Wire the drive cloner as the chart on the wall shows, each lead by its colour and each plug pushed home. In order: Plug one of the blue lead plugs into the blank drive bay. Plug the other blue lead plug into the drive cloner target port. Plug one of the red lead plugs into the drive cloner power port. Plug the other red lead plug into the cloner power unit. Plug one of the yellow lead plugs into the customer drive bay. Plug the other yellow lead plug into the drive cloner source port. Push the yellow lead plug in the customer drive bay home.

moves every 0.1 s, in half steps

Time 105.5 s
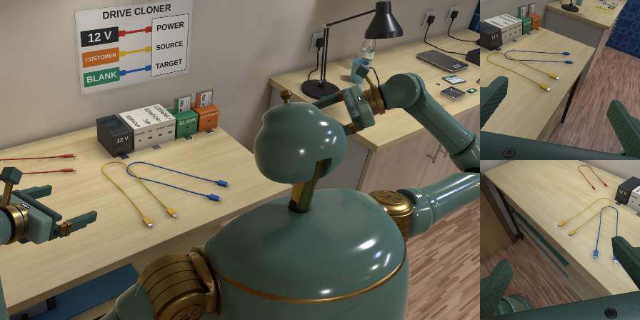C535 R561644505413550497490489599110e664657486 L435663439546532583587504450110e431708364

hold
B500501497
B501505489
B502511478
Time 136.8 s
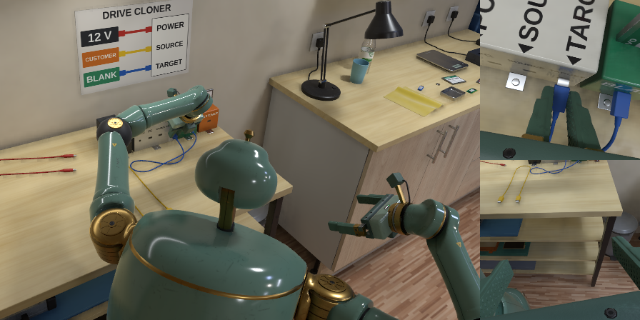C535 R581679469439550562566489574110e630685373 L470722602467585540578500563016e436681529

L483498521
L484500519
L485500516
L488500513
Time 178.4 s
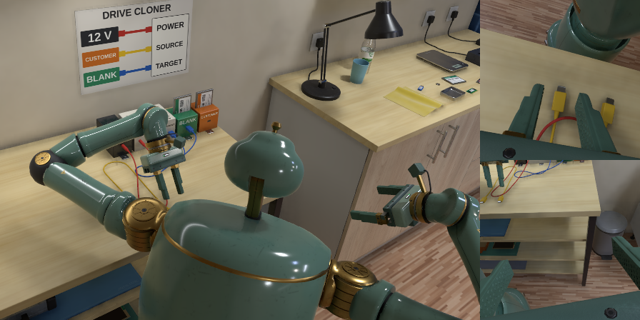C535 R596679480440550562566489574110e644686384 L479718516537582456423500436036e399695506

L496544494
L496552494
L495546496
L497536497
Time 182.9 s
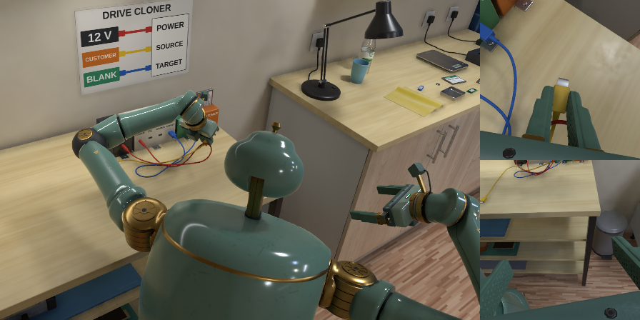C535 R596679480440550562566489574110e644686384 L498714586527582550588500452016e421690529

L508496544502460501500
L507498542502460501500
L507498542502460501500
L507496542502460501500
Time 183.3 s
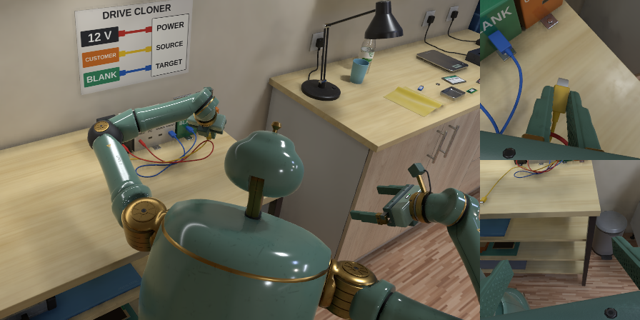C535 R596679480440550562566489574110e644686384 L500714596512582556598500479016e430686534

L507498542502460501500
L508498540502462501500
L508498540500462500500
L508496540500462500500
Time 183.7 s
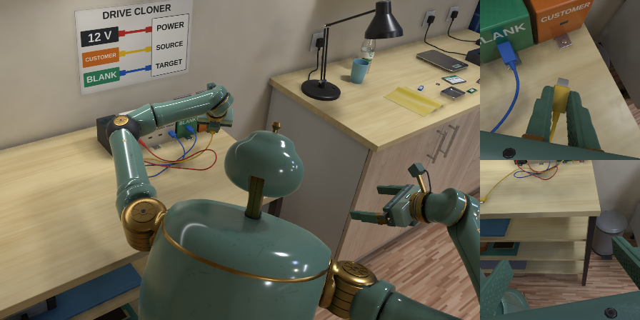C535 R596679480440550562566489574110e644686384 L502714604496582557600500507016e442683539

L508498540502460501500e568476514
L508496540502460501500e571476511
L508496540502462501500e576478509
L507496535502462501500e579482506
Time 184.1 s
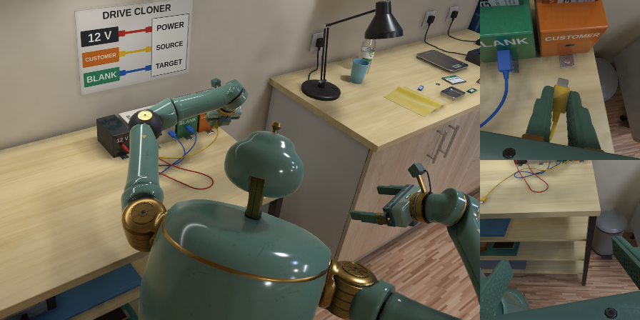C535 R596679480440550562566489574110e644686384 L504714613480582553594500535016e457679541

L505496530502462501500e579486502
L502498522502462501500
L500502517502466501500
L501512524502480501500e557508497
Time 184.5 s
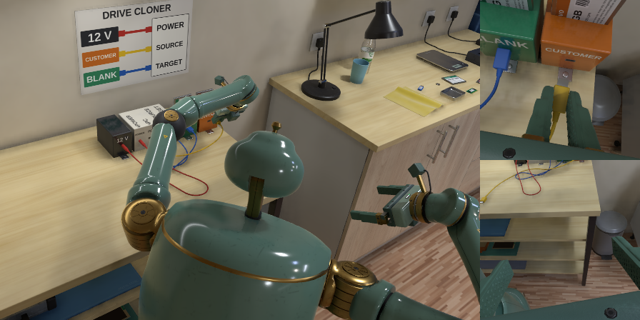C535 R596679480440550562566489574110e644686384 L504714618468582547583501556016e473678542

L502522533
L498532527
L493534517
L493522506
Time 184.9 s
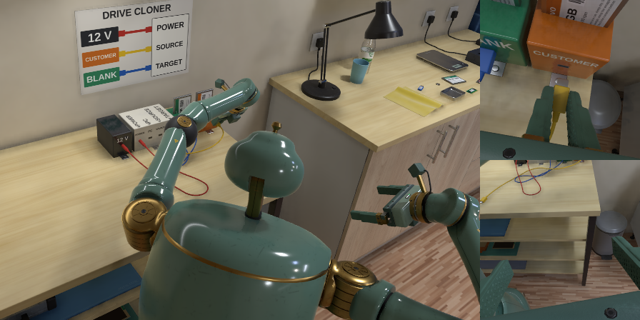C535 R596679480440550562566489574110e644686384 L504720623465582545579501561016e479682542

L497506501
hold
hold
hold
L497502501500498500500
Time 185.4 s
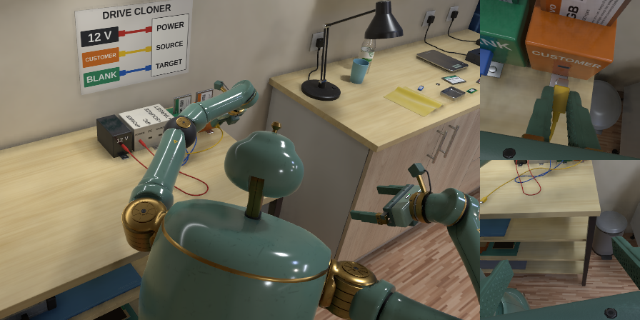C535 R596679480440550562566489574110e644686384 L504721624465582545579500561016e479682542

L495506502500496500500
L494504504500496500500
L493502506
L493498508
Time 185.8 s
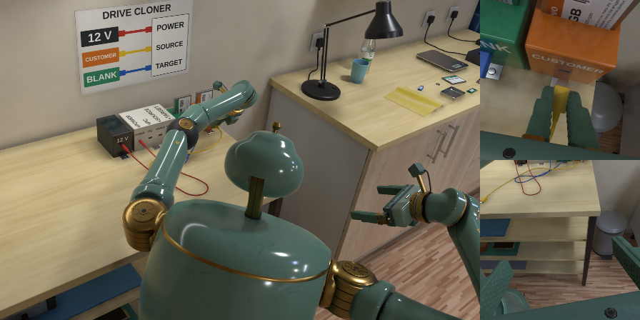C535 R596679480440550562566489574110e644686384 L503723625464582544578501563016e480684542

L493498508
L493498508
L493498508
L492498510
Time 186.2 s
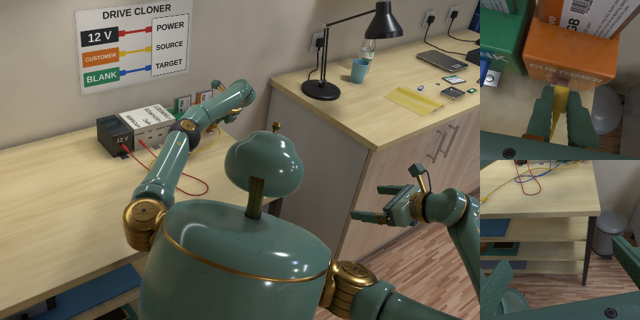C535 R596679480440550562566489574110e644686384 L501723627464582544578500562016e482684542

L493498508
L490496509
L488496513
L488496514
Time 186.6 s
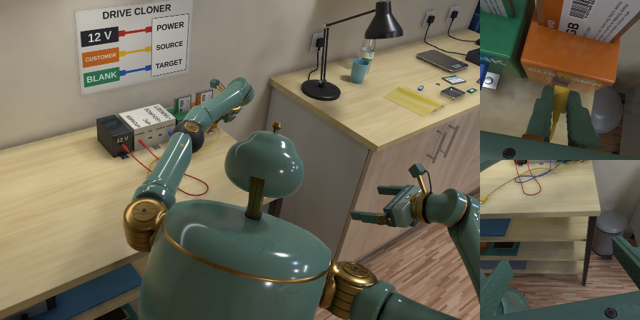C535 R596679480440550562566489574110e644686384 L501723628465583543578501563016e484685542

L487496516
L490498513
L494498509
L497498501
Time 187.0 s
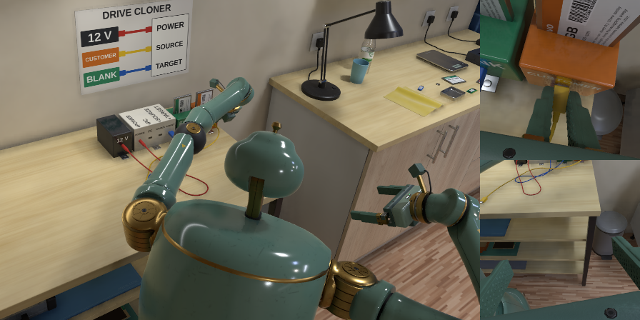C535 R596679480440550562566489574110e644686384 L500723629464582544578501563016e486686541

L501498498
hold
hold
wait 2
L501496496
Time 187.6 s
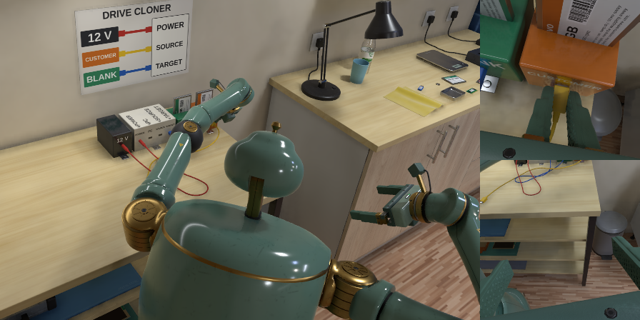C535 R596679480440550562566489574110e644686384 L500723629464582544578500563016e483685542

hold
L501494496
hold
hold
L499498497
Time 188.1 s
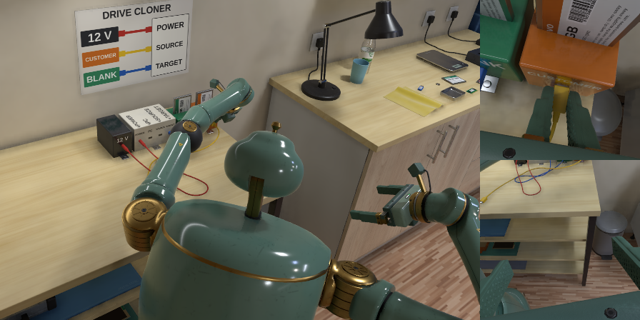C535 R596679480440550562566489574110e644686384 L500723629464582544578500562016e483685542

hold
hold
hold
L501498498500500500520
hold
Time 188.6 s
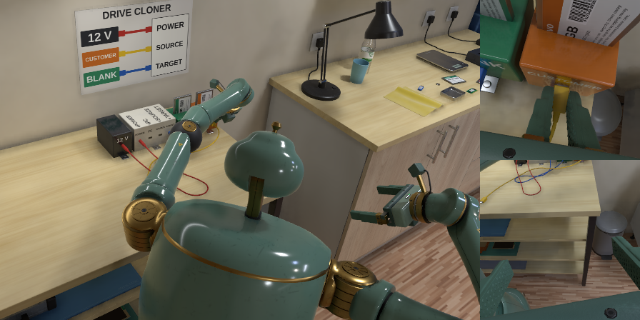C535 R596679480440550562566489574110e644686384 L500723629464582545578500562024e483685542

hold
hold
L501494496
L506478490
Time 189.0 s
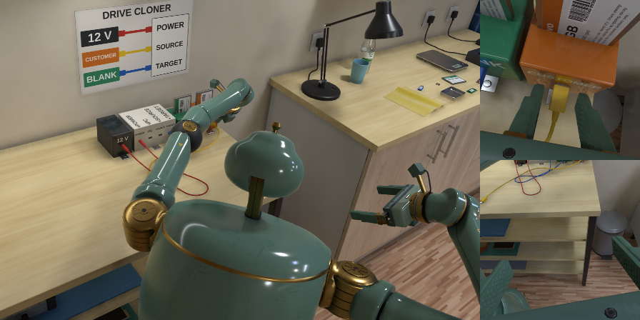C535 R596679480440550562566489574110e644686384 L500723628464582545578500562036e483685542

L512458481
L507442471
L500434463
L486424454
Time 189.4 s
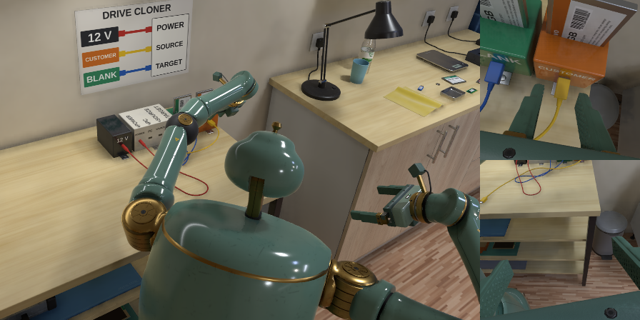C535 R596679480439550562566489574110e644686384 L502712623464582545578500562036e479677541

L479416444498498499500
L473410439
L473410439
L473408438
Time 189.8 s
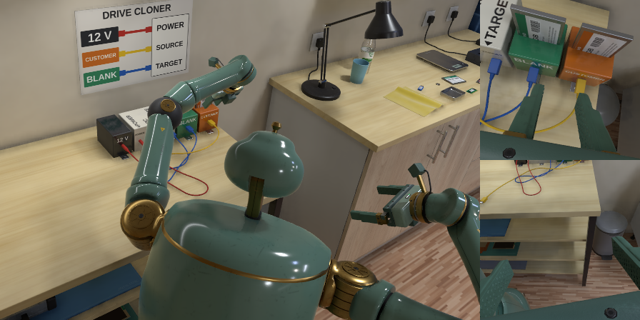C535 R596679480439550562566489574110e644686384 L497694612464582545578500562036e467664536

L473408438
L473408438
L473410439
L476412443
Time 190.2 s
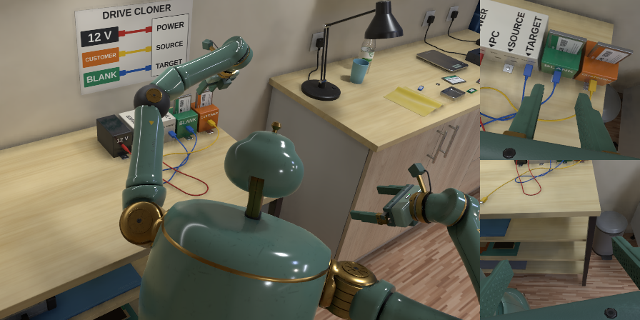C535 R596679480439550562566489574110e644686384 L493678601464582545578500562036e460652528

L478420448
L482440458
L488462471
L494482487
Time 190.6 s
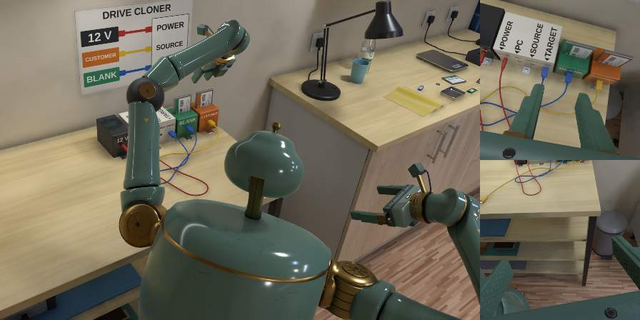C535 R596679480439550562566489574110e644686384 L489664591464582545578500562036e458645522

hold
hold
L498498499501500498500
hold
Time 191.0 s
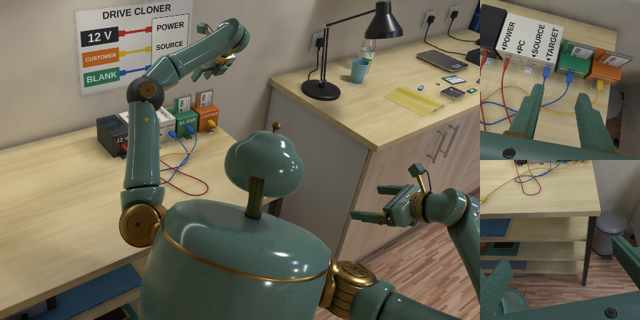C535 R596679480440550562566489574110e644686384 L488662590464582545578501562036e458645521

B500499502
B501496506
B501493513
B501489520
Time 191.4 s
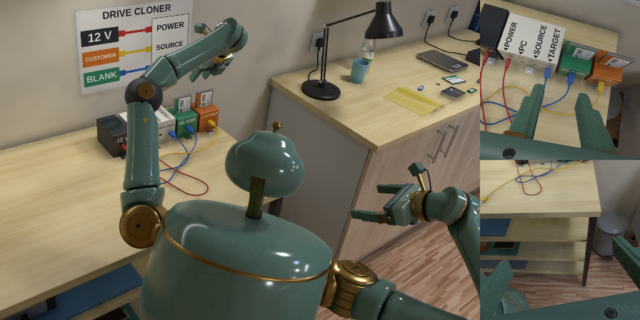C535 R596679481439550561566489575110e646686386 L487662590464582544577500563036e457645520

B502485526
B503481532
B504477539
B504474545
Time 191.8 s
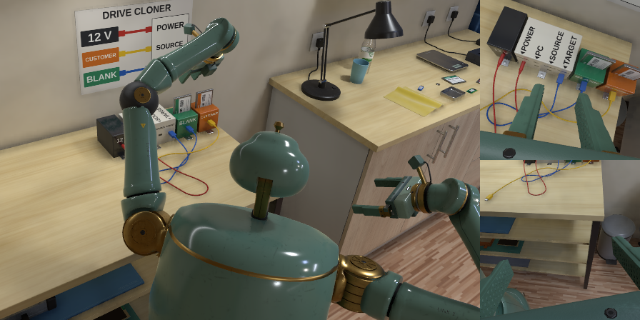C535 R597679486434550556559489580110e656686397 L479662586461582541572500569036e455645513

B504471551
B505467556
B506464561
B507462566
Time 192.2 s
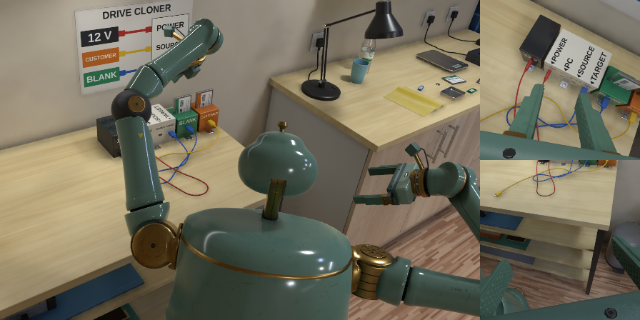C535 R597679498425550544545489589110e669686418 L464662576454582534559500581036e453645501

B508460571
B508457575
B508455578
B509453581
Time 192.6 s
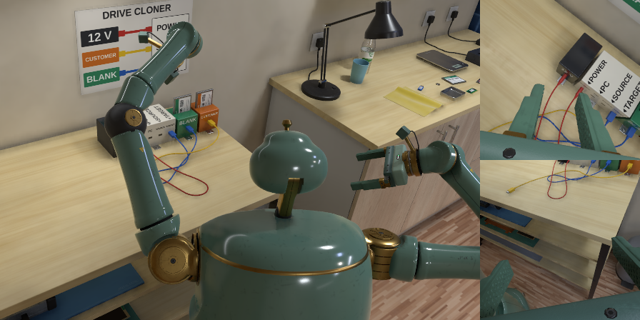C535 R595679512418550527525489596110e682686450 L448662560448582523540500591036e453645485

B509452584
B509450586
B510449587
B510449589
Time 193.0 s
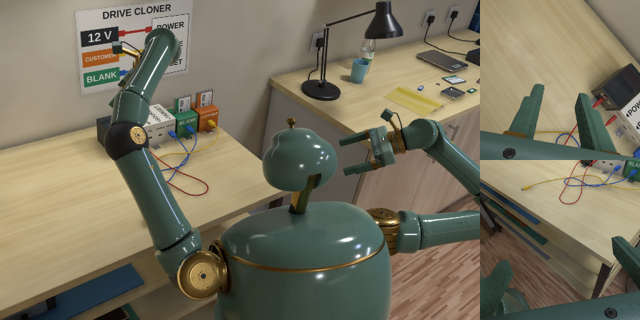C535 R588679527414550506500489599110e689686488 L435662538444582510517500599036e458645466

B510449589
B510449589
B510449589
B510449588
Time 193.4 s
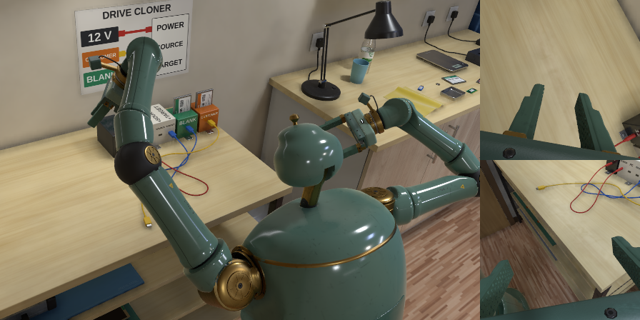C535 R579679540415550486478489597110e685686529 L427662516443582497494500600036e467645449

B510450587
B510451585
B509453582
B508455579
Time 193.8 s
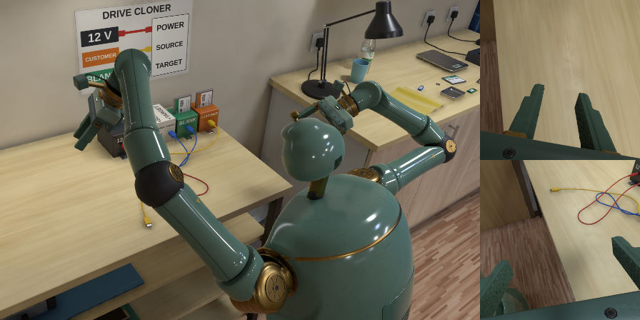C535 R565679552422550463452489587110e671686566 L425662487446582481467500594036e480645435

B508456576
B508458572
B507461568
B506464563
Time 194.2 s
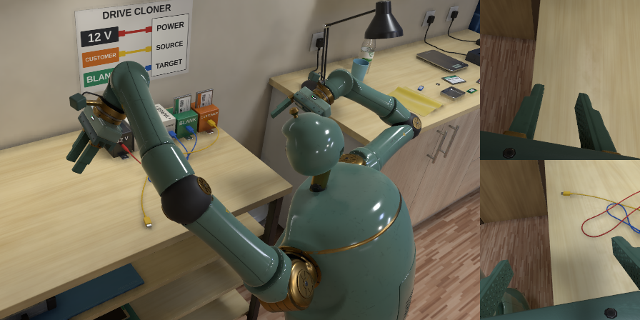C535 R552679558431550448435489575110e653686594 L429662465451582470448500585036e493645426

B506466558
B505469552
B504473547
B504476541
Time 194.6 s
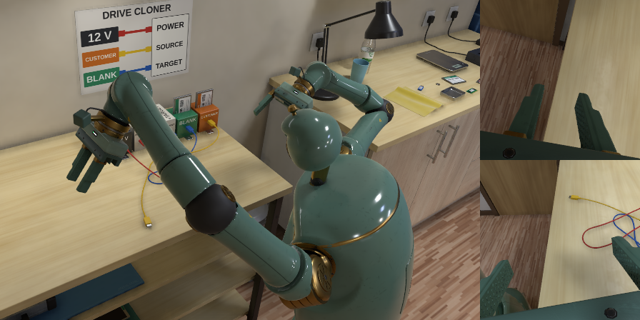C535 R542679561440550438424489564110e636686612 L435662450456582463435500576036e504645421

B503480535
B502484529
B502487522
B501491515
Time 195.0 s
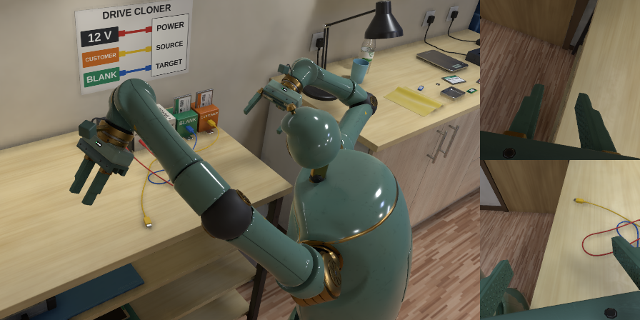C535 R536679561446550433419489557110e625686621 L439662441460582460429500570036e511645419

B501495509
hold
hold
hold
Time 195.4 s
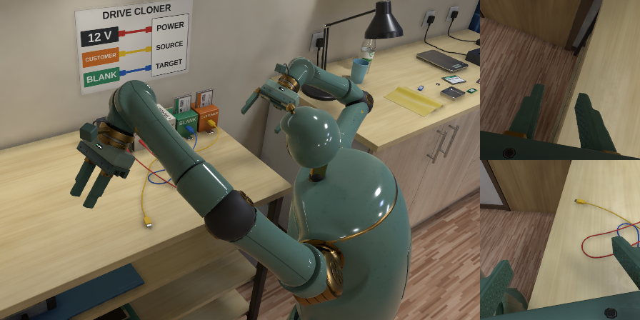C535 R534679561447550432418489556110e623686622 L440662440460582459428500569036e512645419

hold
hold
R497496501499498502500
R493494506497496501500
R487490510497494503500e474512516
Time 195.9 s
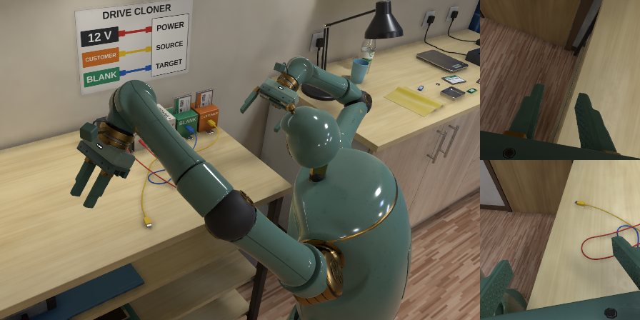C535 R533679562448549430417489555110e622686623 L440662440460582459428500569036e512645419

R480486513495492507500e461520521
R469484518493488508500e448524527
R459486520491486505500e437524529
R451486519491484505500e423528530
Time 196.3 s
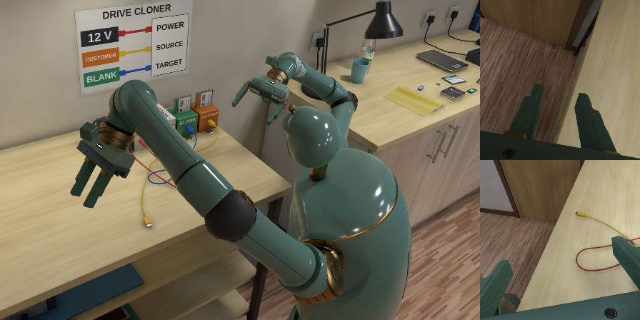C535 R526676566452543423413488548110e612691628 L440662440460582459428500569036e512645419

R441490517491484507500e412526525
R430496513493482506500
R421502505494480504500
R412510495495478502500e379522507
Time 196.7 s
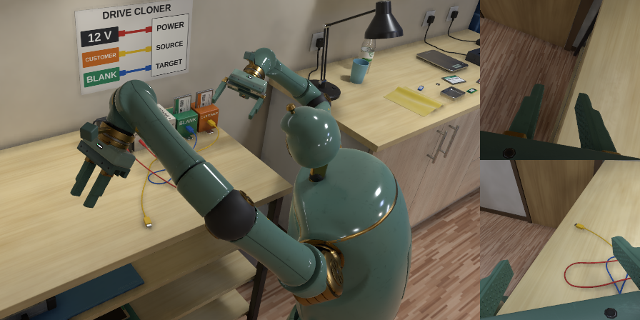C535 R511675568463537415407487535110e591697633 L440662440460582459428500569036e512645419

R404520481497476501500e375514495
R400528464502474501500e371508483
R398538448505474498500e364506469
R402544433510474496500e365500455
